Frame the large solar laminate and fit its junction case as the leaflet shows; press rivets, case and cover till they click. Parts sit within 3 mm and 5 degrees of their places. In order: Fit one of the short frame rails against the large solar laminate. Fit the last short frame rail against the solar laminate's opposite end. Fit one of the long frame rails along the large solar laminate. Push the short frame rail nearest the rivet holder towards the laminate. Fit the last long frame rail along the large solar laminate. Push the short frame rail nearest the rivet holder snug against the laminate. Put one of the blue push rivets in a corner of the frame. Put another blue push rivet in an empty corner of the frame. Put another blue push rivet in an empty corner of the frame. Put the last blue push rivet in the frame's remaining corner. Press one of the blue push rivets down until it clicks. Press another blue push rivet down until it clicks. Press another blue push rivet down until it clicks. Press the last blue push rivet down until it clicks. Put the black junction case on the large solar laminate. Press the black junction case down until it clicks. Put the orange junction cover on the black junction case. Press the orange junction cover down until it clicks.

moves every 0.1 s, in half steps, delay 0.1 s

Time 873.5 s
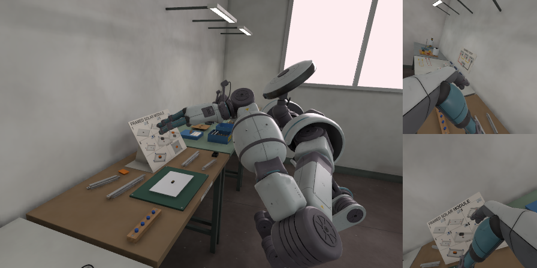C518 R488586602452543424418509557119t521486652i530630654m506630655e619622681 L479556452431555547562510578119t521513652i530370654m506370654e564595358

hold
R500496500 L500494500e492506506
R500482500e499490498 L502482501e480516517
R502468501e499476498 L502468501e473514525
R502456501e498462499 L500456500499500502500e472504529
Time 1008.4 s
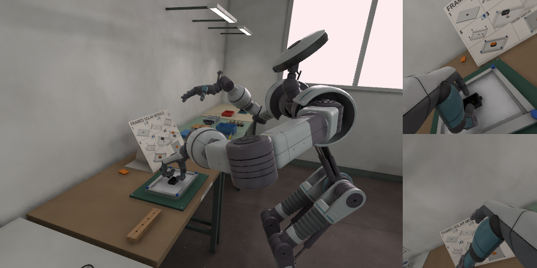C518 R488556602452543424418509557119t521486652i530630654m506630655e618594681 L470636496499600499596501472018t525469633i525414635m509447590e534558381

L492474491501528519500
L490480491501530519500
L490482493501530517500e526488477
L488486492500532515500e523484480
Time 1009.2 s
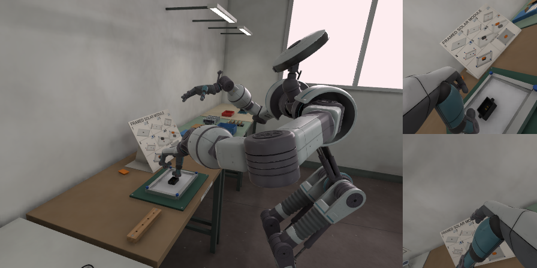C518 R488556602451543424418509557119t521486652i530630654m506630655e618594681 L465626494478598503574519436028t524476633i525408635m509445593e543551372

L480498492493536502500
L480498492494536500500
L480500490491534502500e482440519
Re502500501 L480500490491534502500e480448523
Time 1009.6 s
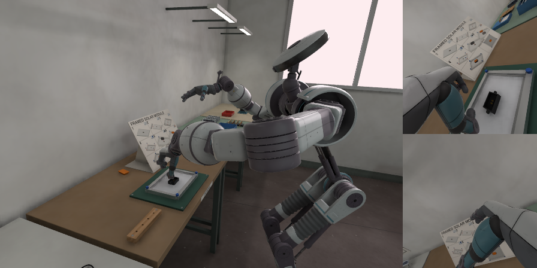C518 R488556602451543424418509557119t521486652i530630654m506630655e618594681 L460626491477597504551515416028t524476633i525408635m509445593e542542374

L480500490491536502500e482474519
L480502490489536501500
L477500493491534502500
L471502500491532502500
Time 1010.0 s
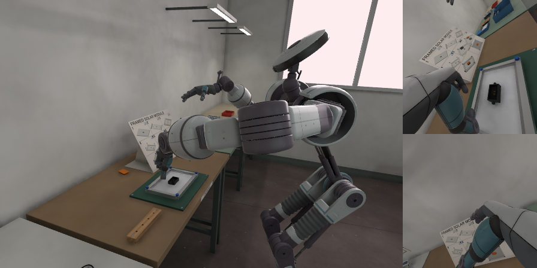C518 R488556602451543424418509557119t521486652i530630654m506630655e618594681 L456626489476597503527509404028t524476633i525408635m509445593e538536377

L462504507491530502500
L451506518492528500500e458522542
L439508528492526500500e447518557
L427508534493522502500e442520568
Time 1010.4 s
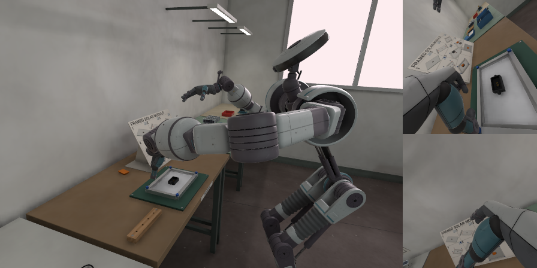C518 R488556602451543424418509557119t521486652i530630654m506630655e618594681 L448626491476597503504504400028t524476633i525408635m509445593e532543383

L419512540493518502500
L410510548493516502500
L407512551493516502500e435524604
L407512553493514504500e437522612
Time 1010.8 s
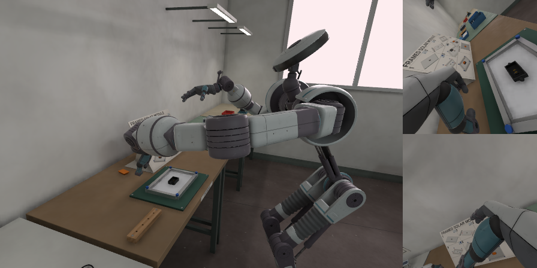C518 R488556602451543424419509557119t521486652i530630654m506630655e618594681 L431628500476597502488499401028t524476633i525408635m509445593e518549401

L407510553491514503500e444522621
L407510551491514503500e446524636
L413508547493512504500e459522636
L427512541494510505500e467522630
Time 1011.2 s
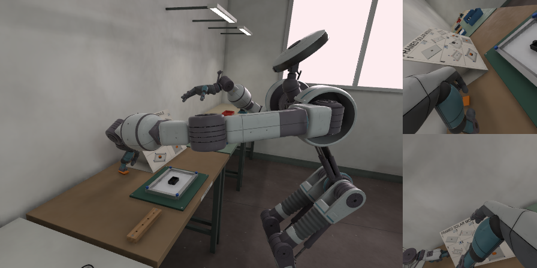C518 R488556602451543424419509557119t521486652i530630654m506630655e618594681 L413630510476597500478495403028t524476633i525408635m509445593e506554428

L448514528495508503500
L473522513
L491520502497500503500
hold
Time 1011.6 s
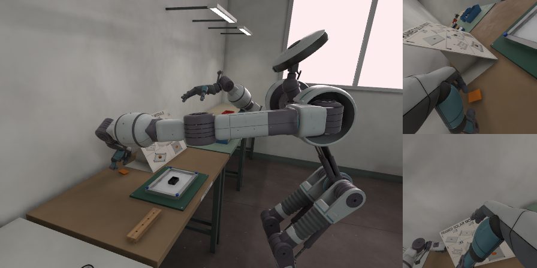C518 R488556603451543424419509557119t521486652i530630654m506630655e618594681 L399634518476597499470492405028t524476633i525408635m509445593e501560451

hold
hold
hold
hold
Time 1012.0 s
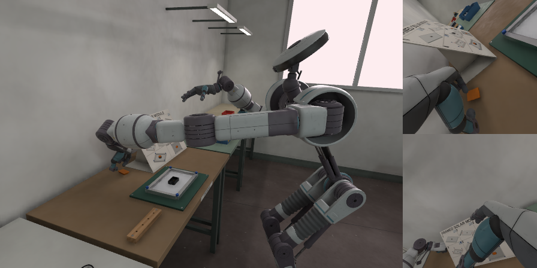C518 R488556602451543424418509557119t521486652i530630654m506630655e618594681 L399635517474597499471491405028t524476633i525408635m509445593e501560451

L498512499
L499524498
L500528500
L500524500
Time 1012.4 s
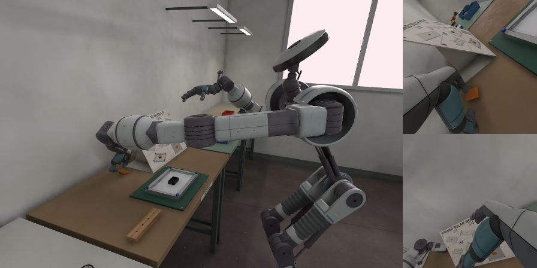C518 R488556602451543424418509557119t521486652i530630654m506630655e618594681 L399638517474597498471491405028t524476633i525408635m509445593e501562452

L500520500
L501514498
hold
L501504498i500500501
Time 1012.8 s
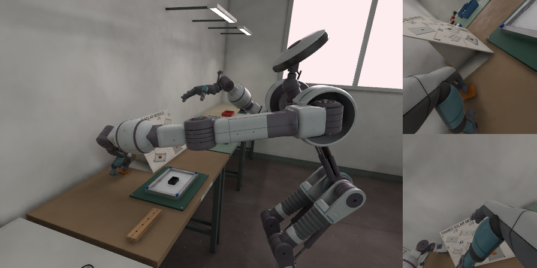C518 R488556602451543424418509557119t521486652i530630654m506630655e618594681 L399642517474597499471491405028t524476633i525408634m509445593e502564453

hold
hold
L504504495i500500501
L508504488
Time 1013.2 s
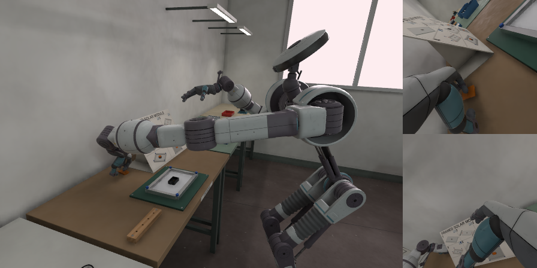C518 R488556602451543424418509557119t521486652i530630654m506630655e618594681 L399642517474597499471491405028t524476633i525409635m509445593e502564453

L513504479
L516504476e505490457
L516504474
L518504474
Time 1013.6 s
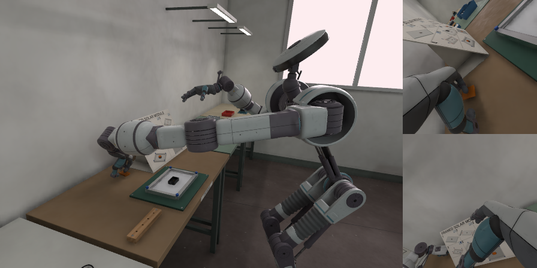C518 R488556602451543424418509557119t521486652i530630654m506630655e618594681 L402642513474597499471491405028t524476633i525409635m509445593e502563446

L518506474i500499501
L519506472
L518506474
L518506474
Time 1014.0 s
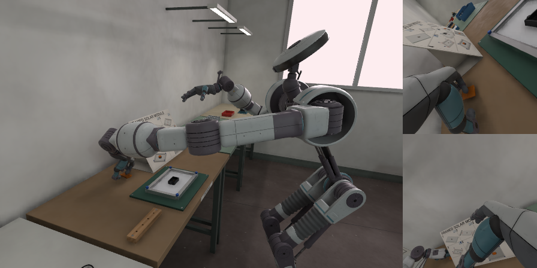C518 R488556602451543424418509557119t521486652i530630654m506630655e618594681 L406642508474597499471491405028t524476633i525408635m509445593e504562436

L518506476
L515502479
L508494486
L504484495e500484492
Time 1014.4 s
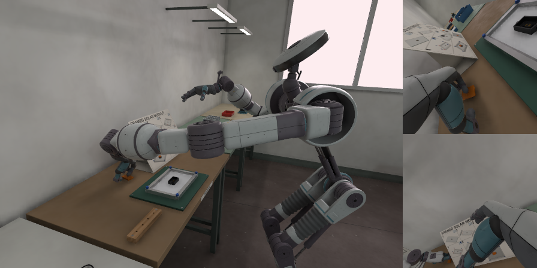C518 R488556602451543424418509557119t521486652i530630654m506630655e618594681 L409642503474597499471491405029t524476633i524408636m509445593e506561429

L500474500e499478498
L499470502i500501499
L500480500
hold
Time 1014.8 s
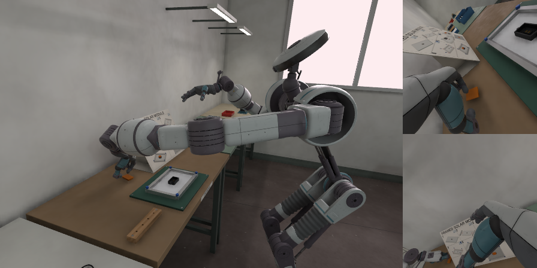C518 R488556602451543424418509557119t521486652i530630654m506630655e618594681 L409636503474597498471491405028t524476633i525408635m509445593e506558427

hold
hold
L499496504499502496500
L500492506501504490500
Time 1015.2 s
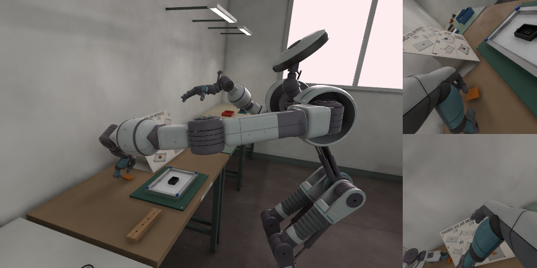C518 R488556602451543424418509557119t521486652i530630654m506630655e618594681 L409636503475597498471491405028t524476633i525409635m509445593e506557427

L499488510501508484500
L498486512500510479500
L497482516499512477500
L499484518500516479500
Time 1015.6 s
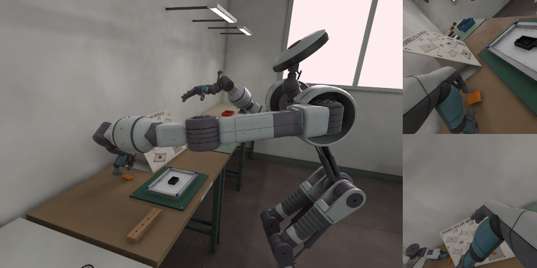C518 R488556602451543424418509557119t521486652i530630654m506630655e618594681 L409633505487599500464496407028t524476633i525409635m509445593e503559437

L502494521502518492500
L506506521506518506500
L508514515507516512500
L507518511506514514500
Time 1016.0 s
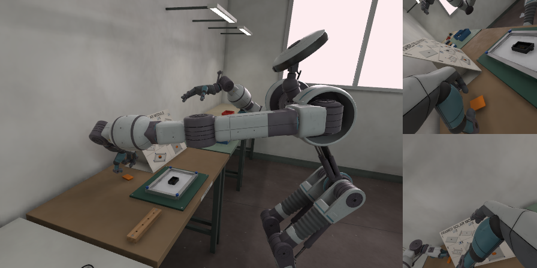C518 R488556603451543424418509557119t521486652i530630654m506630655e618594681 L410633510491599505452500412028t524476633i525409635m509445593e501561451

L504522507505508510500
L501524504e501508496
L499516502
hold
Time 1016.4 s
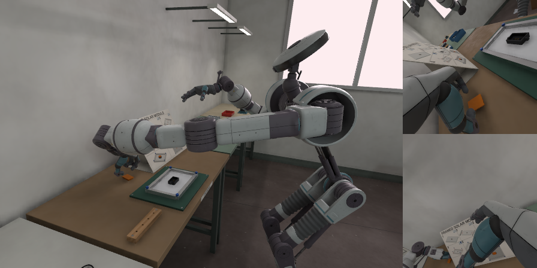C518 R488556602451543424418509557119t521486652i530630654m506630655e618594681 L411638511485599509447500415028t524476633i525409635m509445593e502563447

hold
hold
L500510500500502500500
L500522500
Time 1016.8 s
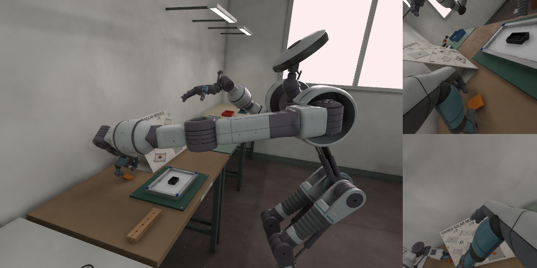C518 R488556602451543424418509557119t521486652i530630654m506630655e618594681 L411638511485599509447500415028t524476633i525409635m509445593e502563447

L502530501
L500530500
L500526500
L500518500
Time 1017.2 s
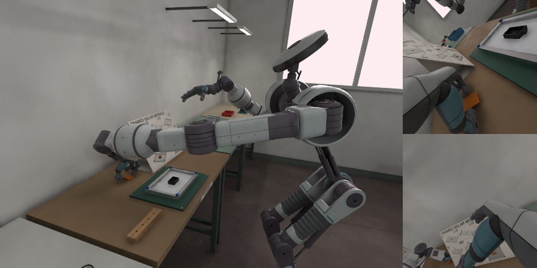C518 R488556602451543424418509557119t521486652i530630654m506630655e618594681 L411644511486599509446500416028t524476633i525409635m509445593e502566449

L501510498
hold
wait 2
Lt500497500i500503500
Lt500496500i500504500
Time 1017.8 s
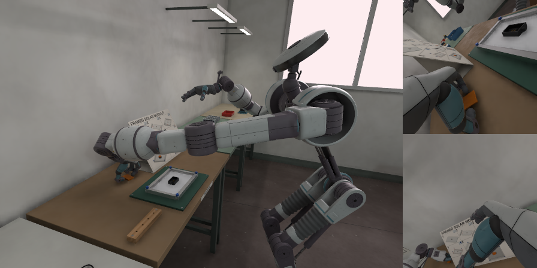C518 R488556602451543424418509557119t521486652i530630654m506630655e618594681 L411645511486599509447500415028t524476633i525409635m509445593e502568450

Lt500495500i500504500
Lt500496500i500504501
Li500504501
Lt500498500i500504501
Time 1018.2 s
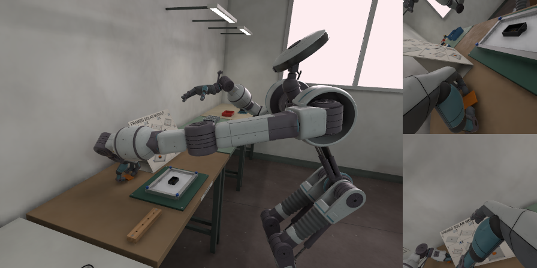C518 R488556602451543424418509557119t521486652i530630654m506630655e618594681 L411646511486599509447500415022t524471633i525412634m509445593e502568450

Lt500498500i500505500
Lt500497500i500505500
Lt500501500i500501500
Lt501498499i501503499m500500498
